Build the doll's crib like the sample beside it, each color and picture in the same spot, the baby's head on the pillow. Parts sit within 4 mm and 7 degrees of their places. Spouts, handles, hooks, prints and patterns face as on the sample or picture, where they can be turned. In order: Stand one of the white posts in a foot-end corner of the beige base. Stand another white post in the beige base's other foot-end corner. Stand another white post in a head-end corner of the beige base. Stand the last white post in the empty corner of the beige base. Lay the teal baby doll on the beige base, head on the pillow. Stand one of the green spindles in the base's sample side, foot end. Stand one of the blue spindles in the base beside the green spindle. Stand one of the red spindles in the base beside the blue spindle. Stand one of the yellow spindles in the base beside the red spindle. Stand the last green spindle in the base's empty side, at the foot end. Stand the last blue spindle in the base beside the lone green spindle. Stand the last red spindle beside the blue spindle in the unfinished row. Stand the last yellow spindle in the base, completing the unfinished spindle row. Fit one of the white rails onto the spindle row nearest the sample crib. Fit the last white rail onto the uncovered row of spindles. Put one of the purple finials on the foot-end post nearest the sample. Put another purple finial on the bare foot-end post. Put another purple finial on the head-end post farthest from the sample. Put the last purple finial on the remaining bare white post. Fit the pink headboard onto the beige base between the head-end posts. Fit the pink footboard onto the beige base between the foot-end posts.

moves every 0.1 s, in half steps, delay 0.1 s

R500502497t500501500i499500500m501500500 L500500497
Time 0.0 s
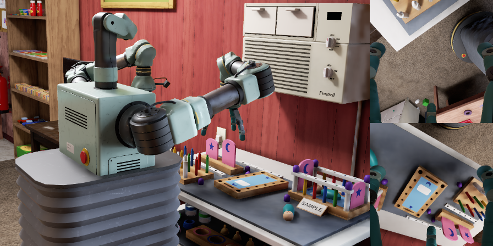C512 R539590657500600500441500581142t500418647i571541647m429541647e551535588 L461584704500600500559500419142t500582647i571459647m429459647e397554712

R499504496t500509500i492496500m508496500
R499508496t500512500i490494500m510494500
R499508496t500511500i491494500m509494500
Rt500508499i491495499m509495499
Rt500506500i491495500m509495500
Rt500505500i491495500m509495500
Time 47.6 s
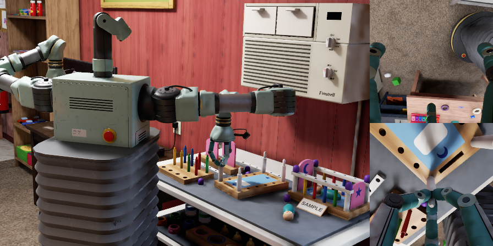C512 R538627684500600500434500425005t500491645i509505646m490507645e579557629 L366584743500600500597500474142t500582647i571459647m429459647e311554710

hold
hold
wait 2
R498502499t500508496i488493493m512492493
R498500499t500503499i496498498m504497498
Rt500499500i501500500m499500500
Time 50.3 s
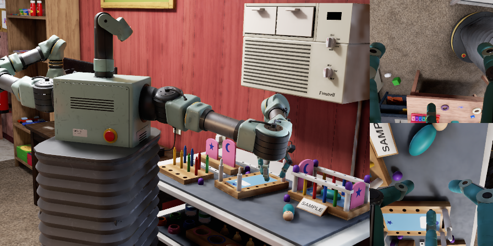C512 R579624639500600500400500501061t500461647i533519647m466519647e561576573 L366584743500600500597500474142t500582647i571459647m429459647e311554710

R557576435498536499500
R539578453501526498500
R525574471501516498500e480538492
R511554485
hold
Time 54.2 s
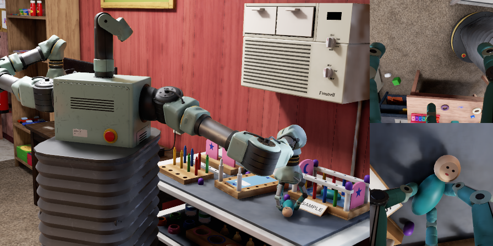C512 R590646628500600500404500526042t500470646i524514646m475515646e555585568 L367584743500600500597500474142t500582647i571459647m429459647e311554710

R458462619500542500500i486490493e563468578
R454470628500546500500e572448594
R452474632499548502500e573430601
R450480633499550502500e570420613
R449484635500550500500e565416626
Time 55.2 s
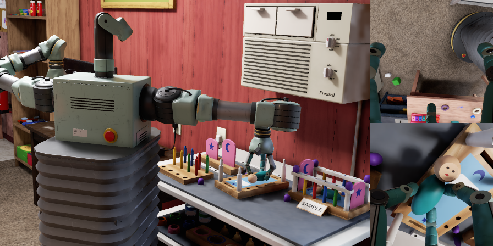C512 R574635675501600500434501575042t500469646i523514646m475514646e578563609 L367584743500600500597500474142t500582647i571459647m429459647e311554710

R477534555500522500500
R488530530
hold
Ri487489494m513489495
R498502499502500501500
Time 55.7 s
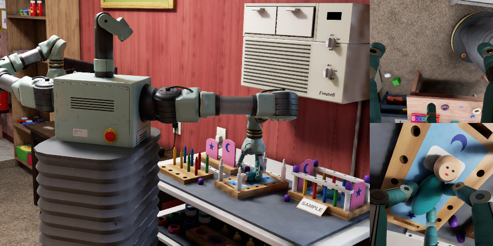C512 R569640689500600499448501586042t500469646i523514646m475514646e579559624 L367584743500600500597500474142t500582647i571459647m429459647e311554710

hold
hold
R497506501500502500500
R499512502500504500500
R499516502
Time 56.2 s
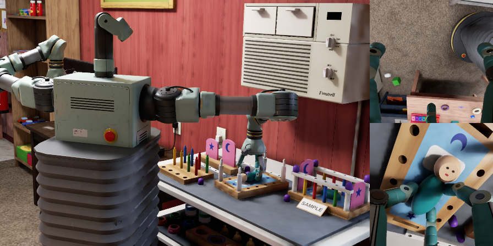C512 R569640689500600500449500586042t500469646i523514646m475514646e579559623 L367584743500600500597500474142t500582647i571459647m429459647e311554710

R499514502
hold
hold
Ri488488494m513488494
hold
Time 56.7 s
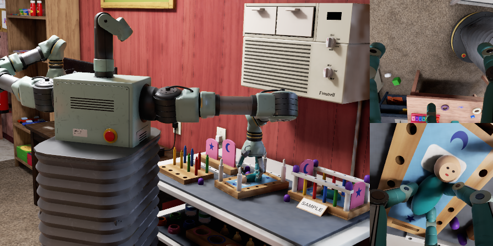C512 R569642689500600500450500587042t500469646i524513646m475514646e579560624 L366584743500600500597500474142t500582647i571459647m429459647e311554710

hold
R498502499t500508498i494494498m507494498
R498500499t500501500i499500500m500501500
R497498501t500499500i501501500m499501500
R497496501t500497500i502501500m498501500
R497478501t500496500i503501500m497501500
R497458501t500493500i508504500m493504500
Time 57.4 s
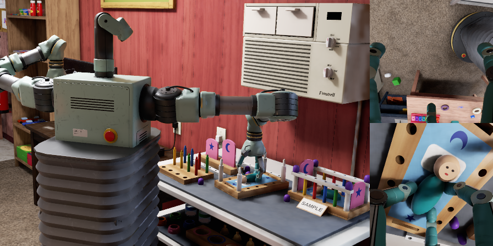C512 R569642689500600500450500587047t500466647i526515647m473516647e579560624 L367584743500600500597500474142t500582647i571459647m429459647e311554710

R498440499t500495500
R498436499
R498450499
hold
hold
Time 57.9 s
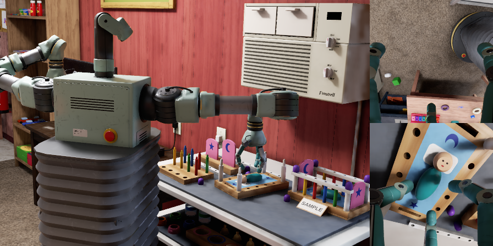C512 R569631689500600500450500587061t500461647i533519647m467519647e579558622 L366584743500600500597500474142t500582647i571459647m429459647e311554710

hold
hold
hold
R480492511500490500500t500509500i492496500m508496500
R462482523500480500500t500513500i489494500m511494500
R437474537500466500500t500513500i489494500m511494500
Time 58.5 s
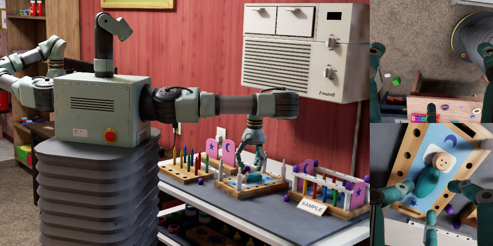C512 R568630690500600500448500586054t500465647i530517647m470518647e579558622 L367584743500600500597500474142t500582647i571459647m429459647e311554710

R421470545500458500500t500513500i489494500m511493500
R410468550500452500500t500503499i497498499m503498499
R405468552500448500500t500507497i491495496m509495496
R404468554500446500500t500502500i498499500m502499500
R403470553500446500500t500506499i494496498m506496498
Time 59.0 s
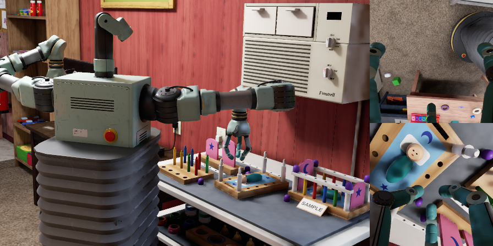C512 R552624699500600500426500567024t500479645i517510645m482510645e578554634 L366584743500600500597500474142t500582647i571459647m429459647e311554710

R403474553500446500500t500509497i491494496m510494496
R403480551500448500500t500500501i500500501m500500501
R408490551500450500500t500502499i497498499m503498499
R416502547500454500500t500495502i505503503m495503503
R430524538500462500500t500498501i503502502m497502502
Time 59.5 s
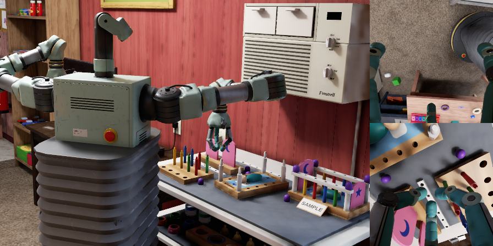C512 R534619709500600500407500537014t500484645i512507644m487507644e574548652 L367584743500600500597500474142t500582647i571459647m429459647e311554710

R447546528500472500500
R467564517500482500500t500499501
R484570508e495530522
R492556503e497520512
hold
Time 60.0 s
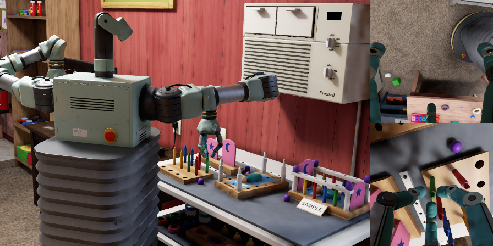C512 R526629714500600500402500521021t500481647i516509646m484509646e570551663 L367584743500600500597500474142t500582647i571459647m429459647e311554710

hold
hold
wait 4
R497502497
hold
hold
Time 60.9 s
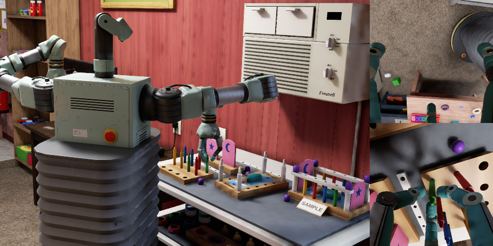C512 R526632714500600500402500521021t500481647i516509646m484509646e570552664 L367584743500600500597500474142t500582647i571459647m429459647e311554710

hold
R498500499
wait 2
R497502501t500505500i496498500m504498500
hold
Rt500505500i496498500m504497500
Rt500505500i496497500m504497500
Rt500505500i496497500m504497500
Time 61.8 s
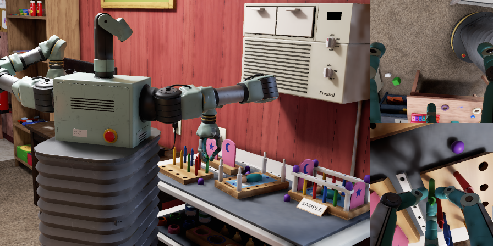C512 R526632714500600500402500521012t500486647i512507647m488507647e570552664 L367584743500600500597500474142t500582647i571459647m429459647e311554710

Rt500501500i498499500m502499500
Rt500504497i494497496m506497496
R498500499t500509495i489493493m511494493
R498480499t500512493i485491490m515491490
R502460496m514492491
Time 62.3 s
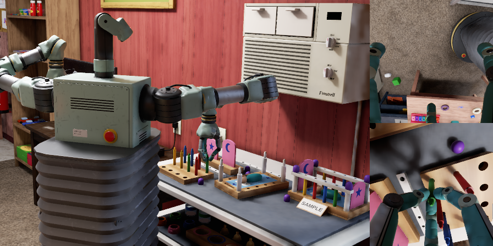C512 R526632714500600500402500521008t500488646i510506646m490506646e570552664 L367584743500600500597500474142t500582647i571459647m429459647e311554710

R517444490i486492491
R539442479
R568446467
R593454454
R612464444
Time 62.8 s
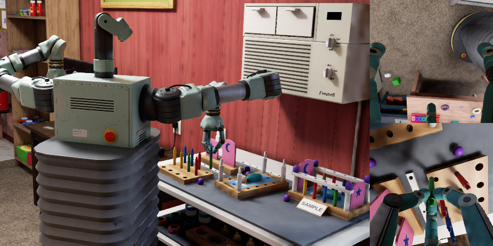C512 R531622711500600500402500521006t500489646i510505646m490506646e572548658 L366584743500600500597500474142t500582647i571459647m429459647e311554710

R620472439
R625480437
R626486435
R629490434e511524394
R629496434i485493491m513491492e506526401
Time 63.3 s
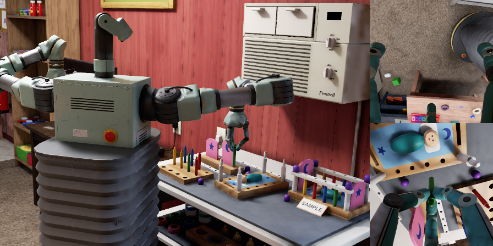C512 R554616700500600500402500521006t500489646i510505646m490506646e578550635 L367584743500600500597500474142t500582647i571459647m429459647e311554710

R628502436
R625510437
R615524441
R601536449
R572548462
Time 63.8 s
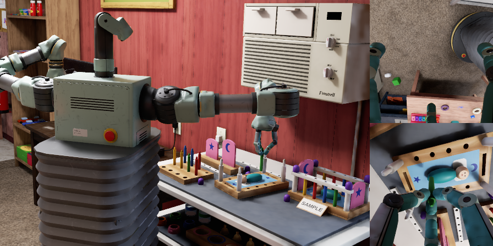C512 R577616689500600500402500521006t500489646i510506646m490506646e579556618 L367584743500600500597500474142t500582647i571459647m429459647e311554710

R544552477
R520542489
hold
hold
R500504500
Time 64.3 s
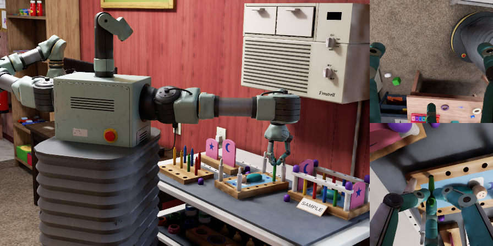C512 R589625683500600500402500521006t500489646i510506646m490506646e578559614 L367584743500600500597500474142t500582647i571459647m429459647e311554710

hold
hold
Rt500512493i483492489m515490489
R498502499t500515492i480490487m518488487
R498504499i479490486m519488487
R498508499
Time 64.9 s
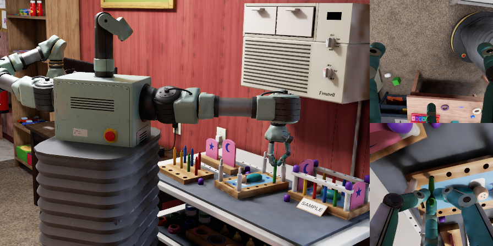C512 R589625682500600500402500521006t500489646i510506646m490505646e578559614 L367584743500600500597500474142t500582647i571459647m429459647e311554710

R498512499
R498516499
R498516499
R497518501
R497518501
